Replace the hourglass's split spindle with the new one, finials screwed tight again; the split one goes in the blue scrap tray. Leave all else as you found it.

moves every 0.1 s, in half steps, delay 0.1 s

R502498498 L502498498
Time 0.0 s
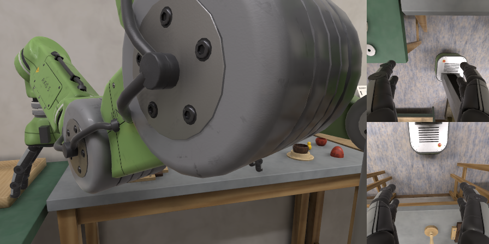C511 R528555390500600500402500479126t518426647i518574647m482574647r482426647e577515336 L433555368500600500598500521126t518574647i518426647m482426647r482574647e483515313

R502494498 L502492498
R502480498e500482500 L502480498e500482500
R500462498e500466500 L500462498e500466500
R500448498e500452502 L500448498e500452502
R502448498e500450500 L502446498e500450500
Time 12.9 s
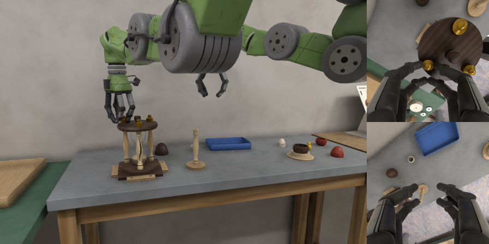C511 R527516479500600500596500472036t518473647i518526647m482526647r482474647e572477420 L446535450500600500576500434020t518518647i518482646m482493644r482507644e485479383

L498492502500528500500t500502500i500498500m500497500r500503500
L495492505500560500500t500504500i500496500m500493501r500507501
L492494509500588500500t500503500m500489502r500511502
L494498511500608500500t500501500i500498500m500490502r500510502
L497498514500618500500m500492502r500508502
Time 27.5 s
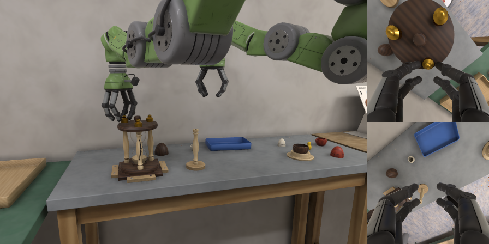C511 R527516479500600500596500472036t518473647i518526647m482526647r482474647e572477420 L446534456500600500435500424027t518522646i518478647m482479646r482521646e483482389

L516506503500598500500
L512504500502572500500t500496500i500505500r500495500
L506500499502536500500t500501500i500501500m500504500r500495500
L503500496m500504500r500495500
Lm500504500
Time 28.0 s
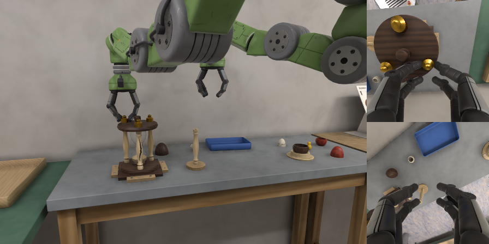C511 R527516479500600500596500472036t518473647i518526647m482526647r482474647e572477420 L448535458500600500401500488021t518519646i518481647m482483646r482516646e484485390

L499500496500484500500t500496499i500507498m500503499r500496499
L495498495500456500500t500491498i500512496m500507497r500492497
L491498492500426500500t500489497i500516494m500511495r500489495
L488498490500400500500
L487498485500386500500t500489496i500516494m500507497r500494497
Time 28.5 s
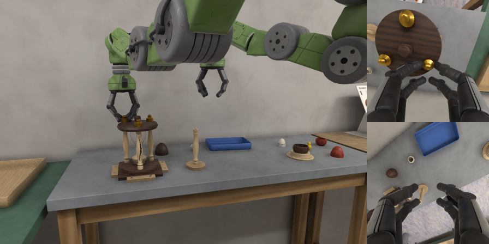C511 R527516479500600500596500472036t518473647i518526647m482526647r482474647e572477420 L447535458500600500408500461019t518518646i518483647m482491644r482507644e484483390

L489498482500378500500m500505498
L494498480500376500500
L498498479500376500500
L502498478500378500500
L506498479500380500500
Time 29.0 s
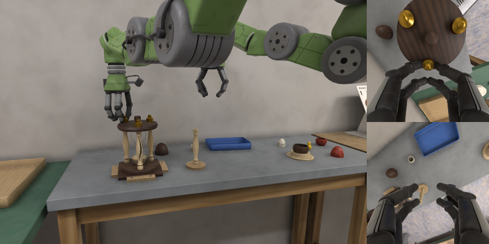C511 R527516479500600500596500472036t518473647i518526647m482526647r482474647e572477420 L444535454500600500490500401018t518518646i518483646m482493643r482506643e484479387

L508498481500388500500
L511498486500400500500
L510498490500428500500t500495498i500508497m500502499r500498499
L507498493500464500500t500499500i500500501m500501500r500499500
L503498496t500501500i500499500m500499500r500501500
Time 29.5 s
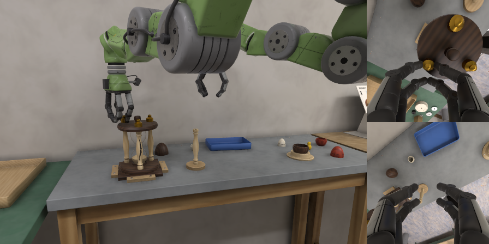C511 R527516479500600500596500472036t518473647i518526647m482526647r482474647e572477420 L446535450500600500573500431018t518518646i518483647m482493643r482506643e485476383

L502494498t500502500i500499500m500498500r500502500
L500492500500516500500t500502500i500499499m500497500r500503500
L497492504500544500500t500503500i500498499m500497500r500503500
L495494507500574500500t500503500i500497500m500497500r500503500
L494496511500600500500t500501500m500493501r500508501
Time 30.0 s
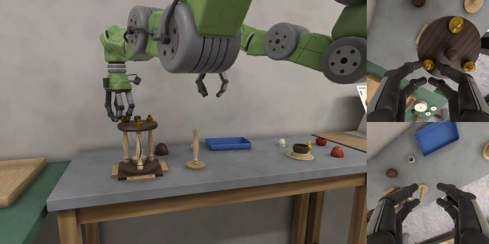C511 R527516479500600500596500472036t518473647i518526647m482526647r482474647e572477420 L446534450500600500566500425024t518520647i518481647m482490643r482509644e485476383

L495498513500614500500m500491502r500510502
L499500514500622500500t501500500m500491503r500509503
L503498515500624500500r500506502
L507496516500624500500m500496501r500504501
L512498514502622500500
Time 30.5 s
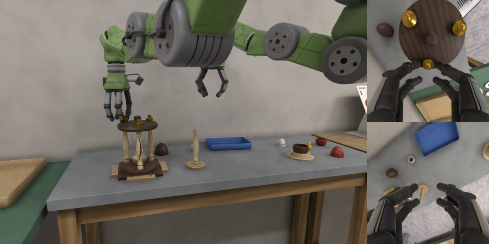C511 R527516479500600500596500472036t518473647i518526647m482526647r482474647e572477420 L445534454500600500473500404028t518522647i518478647m482480646r482519646e483478388

L515502509502620500500
L515502505500612500500t500495500i500506500m500504500r500496500
L516504503500600500500
L512504502500572500500t500495500
L506504499500534500500i500501499m500504500r500496500
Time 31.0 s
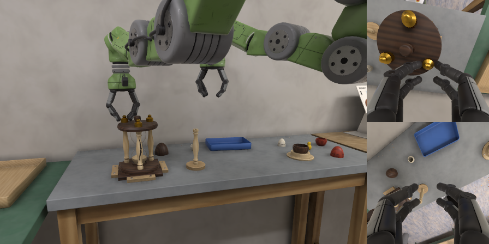C511 R527516479500600500596500472036t518473647i518526647m482526647r482474647e572477420 L448534458500600500404500473021t519519647i518481647m482481646r482519646e484481390

Lt500500499m500504500r500496500e499534506
Lm500504500r500496500
L503500496500500500500t500497499i500505499m500502499r500498499
Lt500492498i500510497m500506497r500494497
Lt500489497i500515495m500510495r500490495
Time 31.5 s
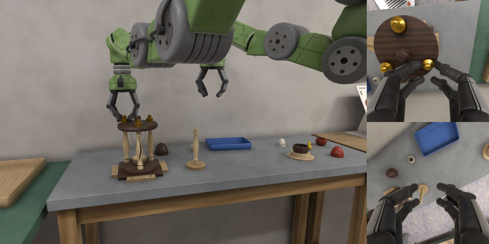C511 R527516479500600500596500472036t518473647i518526647m482526647r482474647e572477420 L448535458500600500401500488021t519519646i518481646m482486646r482514646e485482390

L499498496502484500500t500489496i500515495m500510496r500490496
L495498495502456500500
L491498492500426500500
L488498490500402500500m500503499
L488498486500386500500
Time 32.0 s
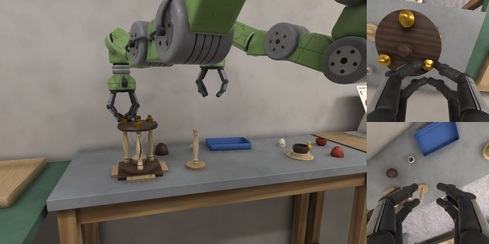C511 R527516479500600500596500472036t518473647i518526647m482526647r482474647e572477420 L447535457500600500408500461018t519517646i518483646m482493643r482506643e484481390

L489498482500378500500
L494498480500376500500
L498498479500376500500e498496487
L502498480500378500500e500506490
L506498481500380500500e502512490
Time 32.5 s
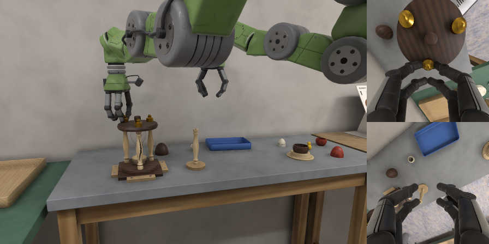C511 R527516479500600500596500472036t518473647i518526647m482526647r482474647e572477420 L444535454500600500490500400018t519517646i518483646m482493643r482506643e484477387

L510498481500388500500e503508493
Re497502504 L511498486500400500500e504500491
L508498489500428500500t500495498i500507497m500502499r500498499e502500498
L505498495500464500500t500499500i500501500m500501500r500499500
Lt500501500i500499500m500499500r500501500
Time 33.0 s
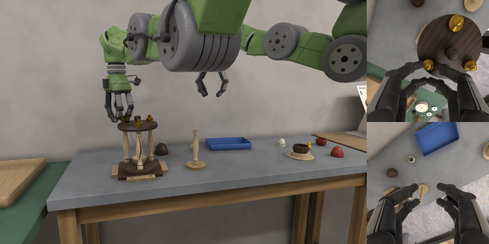C511 R527516479500600500596500472036t518473647i518526647m482526647r482474647e572477420 L446535450500600500572500431018t519517646i518483646m482493643r482506643e485479383

L502496498t500502500i500498500m500498500r500502500
L500494500500516500500t500502500i500498500m500497500r500503500
L498492502500544500500t500502500i500497500m500497500r500503500
L495492505500574500500t500503500m500497500r500503500
L494496509500598500500t500502500m500495501r500505501
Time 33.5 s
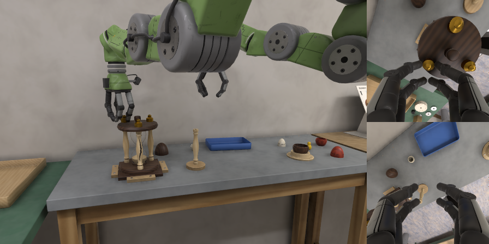C511 R527516479500600500596500472036t518473647i518526647m482526647r482474647e572477420 L446534451500600500566500425024t518520647i518480647m482491643r482509643e485479384

L495498513500614500500t500501500m500492502r500508502
L499498516500622500500m500491503r500509503
L503498517500624500500r500508503
Re497498504 L507498516502624500500m500495502e497516518
L512498512502622500500
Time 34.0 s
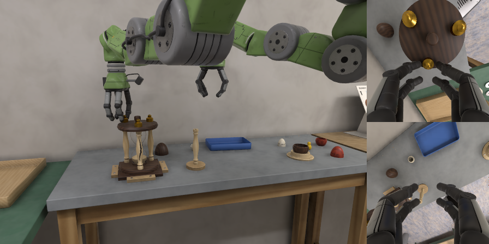C511 R527516479500600500596500472036t518473647i518526647m482526647r482474647e572477420 L445533455500600500473500404027t518522647i518479647m482481646r482519646e483480388

L517500509500620500500
L515500507500610500500t500494500i500505500m500505500r500495500
L516506503500600500500m500505500
L512504502502572500500t500494500i500505500m500505500r500495500
L506502499500536500500t500499500i500501500m500505500r500495500
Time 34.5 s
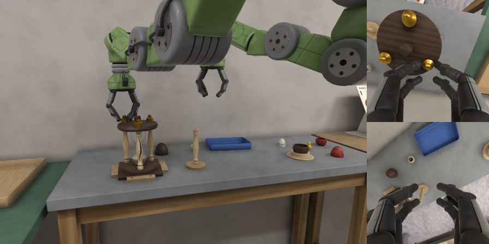C511 R527516479500600500596500472036t518473647i518526647m482526647r482474647e572477420 L448534458500600500404500472022t518519647i518481647m482482647r482518647e484484390

Lt500496499i500505499m500503499r500497499
Lt500493497i500510496m500508497r500492497
L499500496502484500500t500489496i500516494m500511495r500488495
L495500495502456500500m500510496
L491498492500424500500t500489496i500516494m500508497r500492497
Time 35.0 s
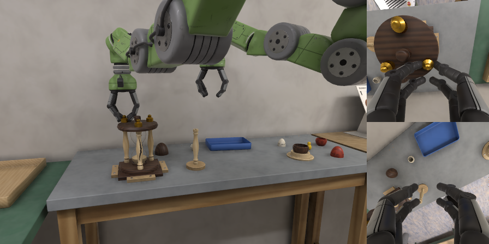C511 R527516479500600500596500472036t518473647i518526647m482526647r482474647e572477420 L448535458500600500401500485018t518517647i518483647m482491644r482509644e484485390

L488498490500400500500m500505498e494488499
L488498486500386500500e493492495
L491498482500380500500r500496498
L494498480500376500500
L498498479500376500500
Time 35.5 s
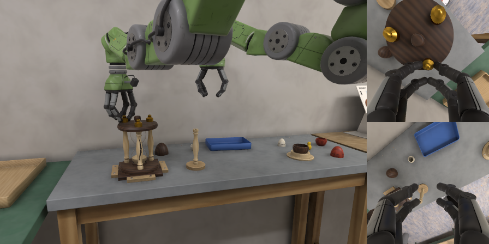C511 R527516479500600500596500472036t518473647i518526647m482526647r482474647e572477420 L445535456500600500448500415018t518517647i518483647m482493643r482506643e483483389

L502498478500378500500
L506498481500380500500
L509498483500388500500e504492489
L511498486500400500500e505496493
L510498490500428500500t500494498i500508498m500502499r500498499
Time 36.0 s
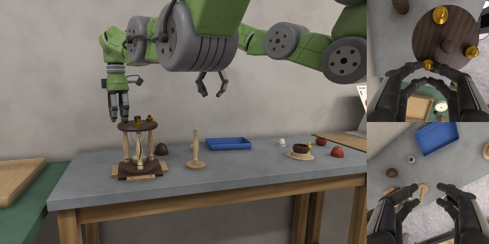C511 R527516479500600500596500472036t518473647i518526647m482526647r482474647e572477420 L445535451500600500550500413018t518517647i518483647m482493643r482506643e485480384

L505500495500464500500t500499500i500501500m500501500r500499500
L503498496t500501500i500499500m500499500r500501500
L502496498500498500500t500502500i500498500m500498500r500502500
L500494500500516500500t500502500i500498500m500497500r500503500
L497492504500544500500t500503500i500498500m500497500r500503500
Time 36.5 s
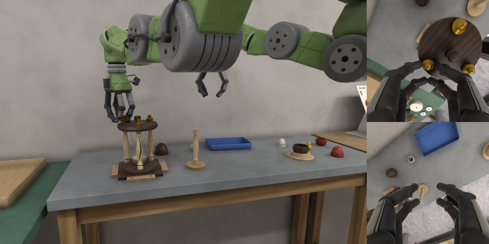C511 R527516479500600500596500472036t518473647i518526647m482526647r482474647e572477420 L446534450500600500576500435022t518519647i518481647m482492643r482507644e485479383

L495492507500574500500t500504500i500497500m500491502r500509502
L494496511500598500500t500502499m500490502r500510502
L495498513500614500500m500491502r500510502
L499498514500622500500m500494502
Re497498504 L503498515500624500500m500496501r500504501e494514519
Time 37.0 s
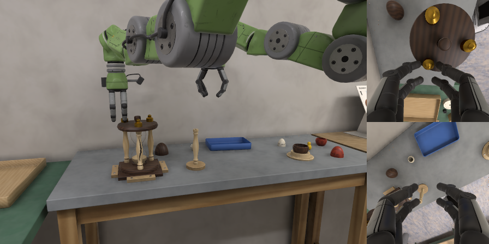C511 R527516479500600500596500472036t518473647i518526647m482526647r482474647e572477420 L445533453500600500517500401028t518522647i518478647m482482645r482517645e484480386

L507498516502624500500
L512498514502622500500
L514498511500620500500
L517504505500612500500t500495500i500506499m500504500r500496500
L516504503500600500500t500490500
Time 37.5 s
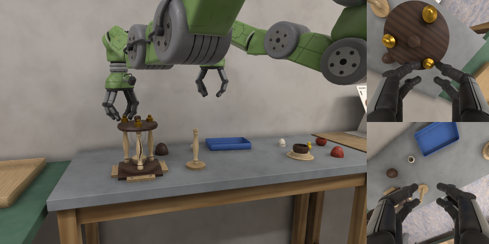C511 R527516479500600500596500472036t518473647i518526647m482526647r482474647e572476420 L446534457500600500420500440028t518522646i518478647m482478646r482521646e483483390

L512504500500572500500t500496500
L506502499500536500500t500502500i500502500m500504500r500496500
Li500501500m500504501r500496501
Lm500504500
Lt500498499i500503499m500501499r500499499
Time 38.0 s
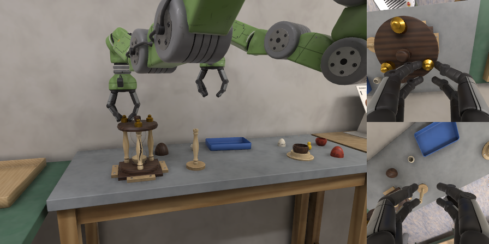C511 R527516479500600500596500472036t518473647i518526647m482526647r482474647e572476420 L448535458500600500401500488022t518520647i518481647m482484646r482516646e484485391

Lt500493498i500508497m500506497r500494497
Lt500490497i500514495m500510495r500490495
L499498496502484500500t500490497i500515495m500511496r500489496
L495498495502456500500r500492497
L491496492500426500500t500491497
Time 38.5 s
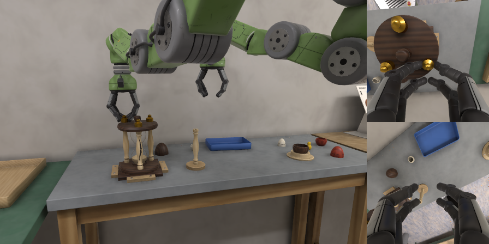C511 R527516479500600500596500472036t518473647i518526647m482526647r482474647e572476420 L448535458500600500401500484018t518518646i518483646m482493643r482507643e484485390

L488498490500402500500e493486497
L488498486500386500500e492492499
L489498482500380500500
L494498478500376500500
L498498477500376500500
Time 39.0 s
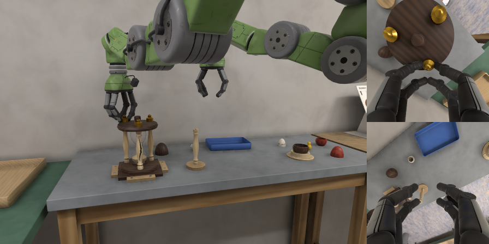C511 R527516479500600500596500472036t518473647i518526647m482526647r482474647e572476420 L445535456500600500448500414018t518518646i518484646m482494643r482506643e483483389

L502498478500378500500
L506498479500380500500
L510498481500388500500
L511498486500400500500
L510498490500428500500t500495498i500507497m500502499r500498499e503494496
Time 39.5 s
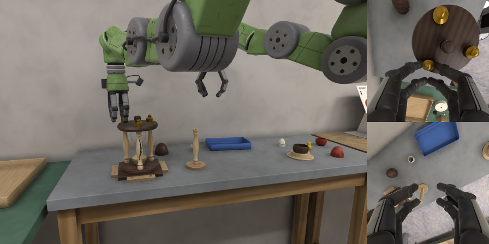C511 R527516479500600500596500472036t518473647i518526647m482526647r482474647e572476420 L445535451500600500550500414018t518517646i518483646m482494643r482506643e485480384

L505498493500464498500t500500499i500501500m500501500r500499500
L503496496t500501500i500499500m500499500r500501500
L502494498t500502500i500499500m500498500r500502500
L500492500500516502500t500502500i500498500m500497500r500503500
L497492504500544502500t500503500i500498500m500497500r500503500
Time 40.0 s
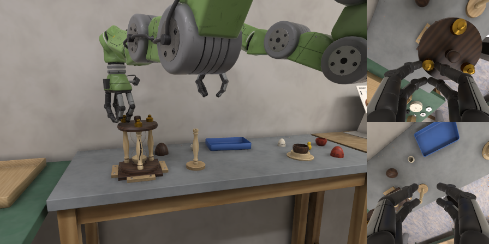C511 R527516479500600500596500472036t518473647i518526647m482526647r482474647e572476420 L446534450501600500576500435022t518519646i518481647m482492643r482508643e485479383

L495492507500574500500t500503500i500497500m500497500r500503500
L494496511500600500500m500493501r500507501
L495498513500614500500t501500500m500491502r500509502
Re497498504 L499500514500622500500m500491503r500509503e492514521
L503498515500624500500r500507502e494516519
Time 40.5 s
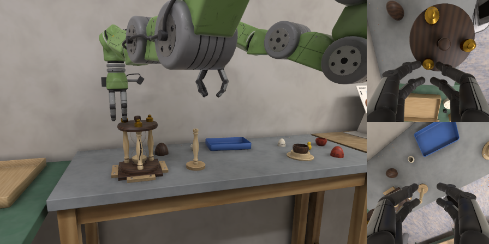C511 R527516479500600500596500472036t518473647i518526647m482526647r482474647e572476420 L445533453500600500517500401028t518522646i518478647m482486644r482514644e484480386

L507498516500624500500m500496502
L512498514500622500500
L514498511502620500500
L517504505502612500500t500496501i500505500m500505500r500496501
L516504503500598500500t500491501
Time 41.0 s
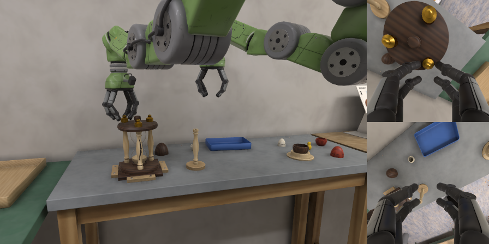C511 R527516479500600500596500472036t518473647i518526647m482526647r482474647e572477420 L446533457500600500420500440028t519522646i518478647m482479647r482521646e483483390

L512504500500572500500t500496500i500505500m500506500
L506502499500536500500t500500499m500505500r500494500
Lt500496498i500506498m500504498r500495498
Lt500491497i500510496m500508496r500491496
L499498496500484500500t500488496i500515494m500512494r500488494
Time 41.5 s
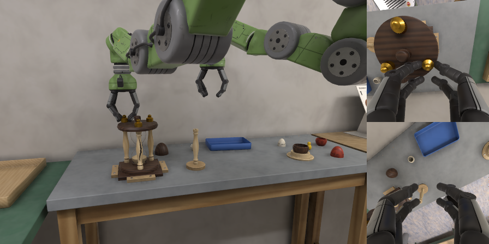C511 R527516479500600500596500472036t518473647i518526647m482526647r482474647e572477420 L448534458500600500401500488021t519518646i518482647m482486647r482515647e484485391

L495498495502456500500m500510496
L491498492502424500500m500506498
L488498490500400500500r500496499
L488498486500386500500e493488495
L491498484500380500500e493494493
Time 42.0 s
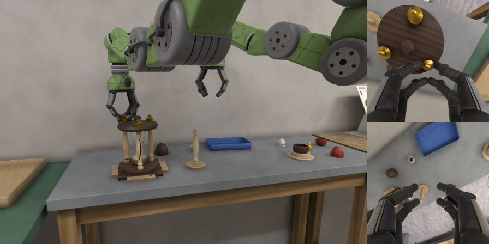C511 R527516479500600500596500472036t518473647i518526647m482526647r482474647e572477420 L446535457500600500417500444018t519517646i518483646m482494643r482507643e484484390

L494498480500376500500
L498498479500374500500
L502498480500376500500
L506498481500380500500
L507498483500388500500
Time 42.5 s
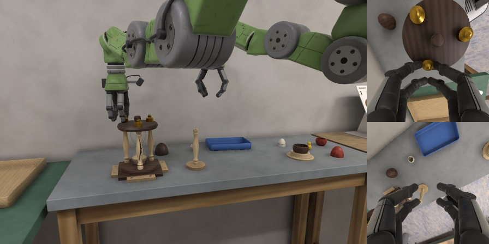C511 R527516479500600500596500472036t518473647i518526647m482526647r482474647e572476420 L444535453500600500512500401018t519517646i518483646m482494643r482507643e484481386

L511498486500400500500e506494491
L508498489500428500500t500495498i500507498m500502499r500498499
L505498495500464500500t500501500i500501500m500501500r500499500
Li500499500m500499500r500501500
L502496498t500501500i500498500m500498500r500502500
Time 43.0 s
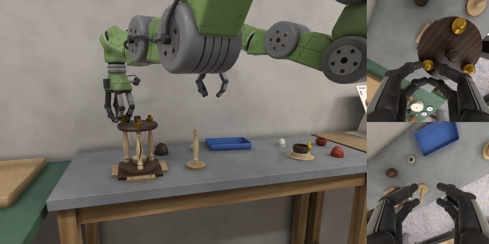C511 R527516479500600500596500472036t518473647i518526647m482526647r482474647e572476420 L446534450500600500575500434019t519518647i518482647m482494643r482507643e485480383

L500494500500516500500t500501500i500498500m500497500r500503500
L497492504500544500500t500502500i500497500m500497500r500503500
L495492507500574500500t500504500i500497500m500496500r500504500
L494496509500600500500t500503500i500499500
L495498513500614500500t500501500m500493502r500507502
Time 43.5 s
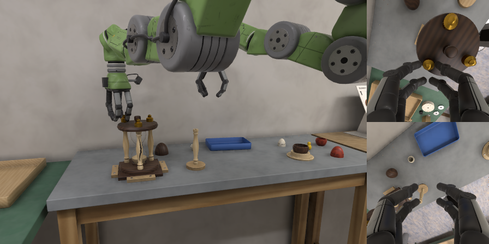C511 R527516479500600500596500472036t518473647i518526647m482526647r482474647e572476420 L445533451500600500554500416026t518521647i518479647m482490643r482510643e484480385

L499498516500622500500m500492503r500508503
Re497498504 L503498515502624500500i500499500m500492503r500508503e494514519
L510498514502624500500i500499500m500494502e497516516
Re497500506 L512500512500622500500r500503501e499514516
L514500511500620500500r500502500
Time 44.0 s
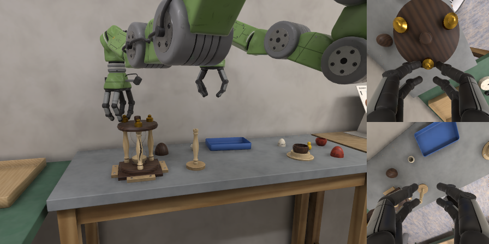C511 R527516479500600500596500472036t518473647i518526647m482526647r482474647e572476420 L445533455500600500453500412028t518522647i518478647m482481646r482520646e483483389

L515502507500612500500t500494500i500505500m500505500r500495500
L516504503500598500500m500505500
L512504500502572500500i500505500m500505500
L509502498502536500500t500499500i500505500m500505500r500495500
Lt500496498i500505498m500504498r500496498
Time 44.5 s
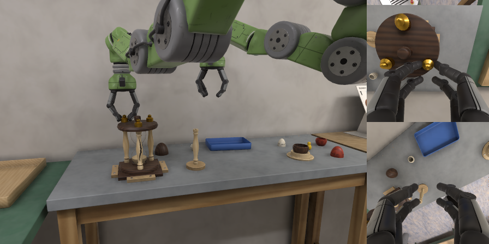C511 R527516479500600500596500472036t518473647i518526647m482526647r482474647e572476420 L448534458500600500401500483021t519518647i518481647m482484647r482516647e484486391

Lt500492497i500510496m500508496r500492496
L500500498t500488495i500514494m500511494r500488494
Lm500509496r500491496
Lt500489496m500506498
L499498496500484500500i500514495
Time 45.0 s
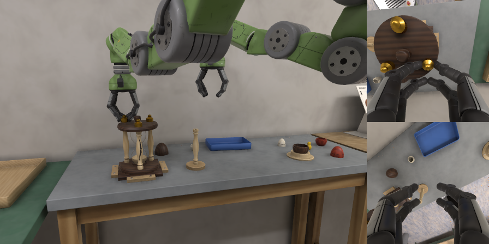C511 R527516479500600500596500472036t518473647i518526647m482526647r482474647e572476420 L448535458500600500401500488018t519517646i518483646m482493642r482506642e484486390

L495498495500456500500
L491498492500426500500
L488498490500402500500
L488498486500386500500
L491498484500378500500e494490491
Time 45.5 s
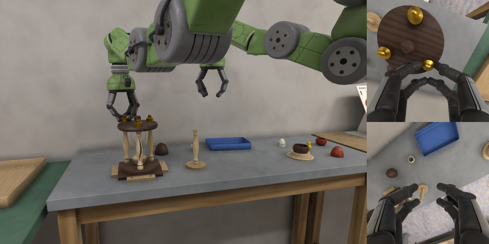C511 R527516479500600500596500472036t518473647i518526647m482526647r482474647e572476420 L446535457500600500417500444018t518517646i518483646m482494643r482506642e484484390

L494498480500376500500e495496493
Re495510507 L498498479500376500500
L502498480500376500500
L506498481500380500500
L508498481500388500500
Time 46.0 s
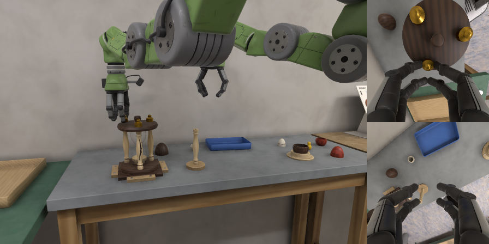C511 R527516479500600500596500472036t518473647i518526647m482526647r482474647e572478420 L444535453500600500512500401018t518517646i518483646m482494643r482506642e484482386

L509498485500400500500
L508498489500428500500t500495499i500507498m500502500r500498500
L505498495500464500500t500499500i500500501m500501500r500499500
L503498496t500501500i500499500m500499500r500501500
L502496498t500501500i500498500m500498500r500502500
